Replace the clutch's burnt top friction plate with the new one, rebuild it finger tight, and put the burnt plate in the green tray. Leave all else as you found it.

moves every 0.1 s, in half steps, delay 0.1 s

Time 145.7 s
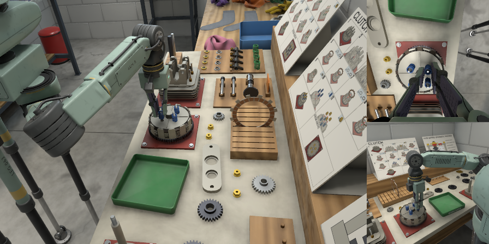C538 R466643454500600500401500514015e421598377

R517448480e491480504
R539492450e490510489
R557532428e491536477
R563552421e492544475
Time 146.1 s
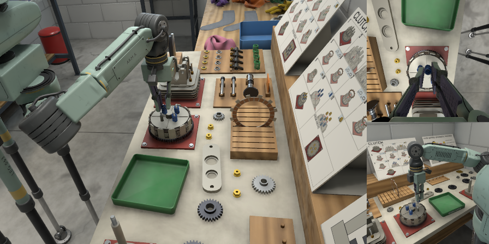C538 R474638445499600501401499514015e419598376

R561560422e493544478
R558568424e497544481
R553572435e498544483
R542576449e499544485
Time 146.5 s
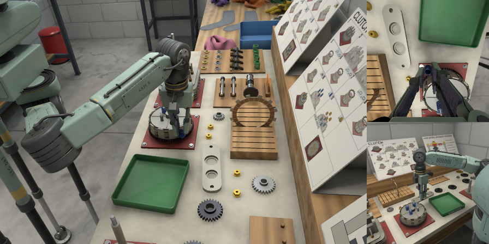C538 R485649430499600501401499514015e418605373

R527568467e500538490
R512554486e500524494
R502532499e499516496
R500514500e499508498
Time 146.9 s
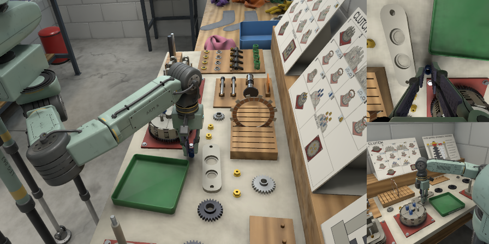C538 R490663425500600500401500514015e419614370

R498504500500500500510
R498500500500500500509
hold
hold
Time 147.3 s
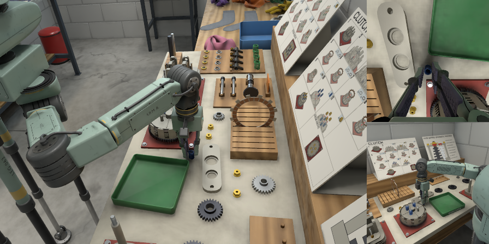C538 R489663425500600500401500514022e418614370

hold
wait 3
R500486500
R500470500
R500450500
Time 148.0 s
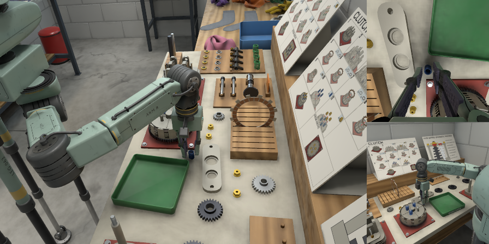C538 R489661425500600500401500514025e418613370

R500434506e503464511
R494432525e508458516
R486440550e514462520
R480450573e524466527
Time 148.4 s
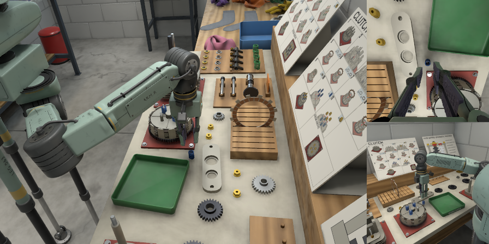C538 R489650427500600500401500514025e419607372

R476460587e529466532
R474468595e534468537
R474474595e535470540
R474478595e537470542
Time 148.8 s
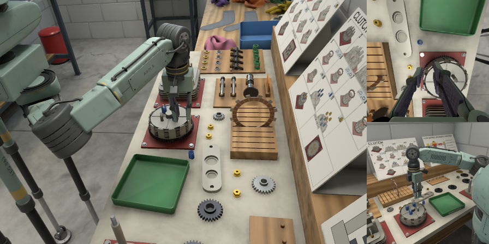C538 R484640444500600500401500514025e425600379

R475486591e535474542
R483516562
R493544527
R499548506
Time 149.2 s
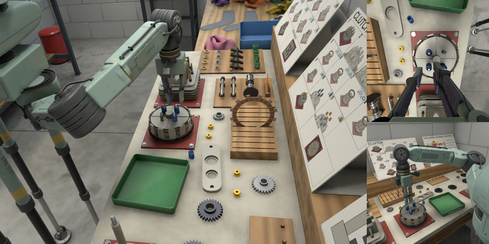C538 R479639462500600500401500514025e432595387

R500536502
R500518500
hold
hold
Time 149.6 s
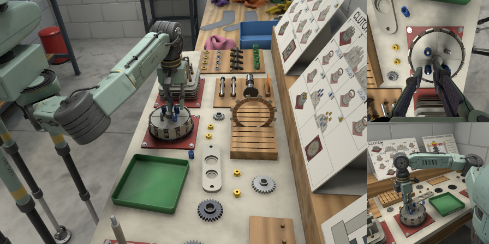C538 R479646463500600500401500514025e434599386

R500500498500500500475
hold
R500500500
hold
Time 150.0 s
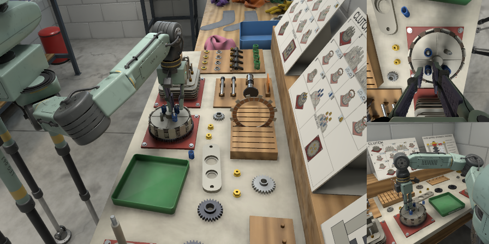C538 R479646463500600500401500514018e433599386

hold
hold
hold
hold
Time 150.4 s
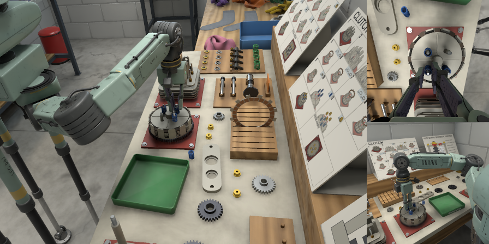C538 R479646463500600500401500514016e433599386

R500498500
R500484500
R500466500e495482505
R500446498e491470510
